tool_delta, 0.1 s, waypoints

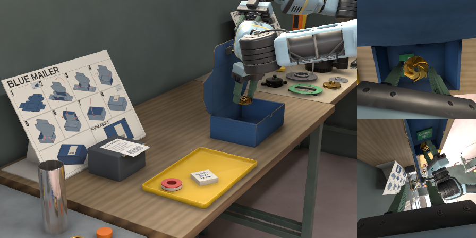R 224 352 1839, -43 56 -71, 85 -3 -53, 44. L 210 539 1678, -13 98 16, 75 -1 67, 57. Base. Camera 1436, 0 34 94, 100 0 0

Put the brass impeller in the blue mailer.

R500501500500500499500 L519548525498501508496 B500500500
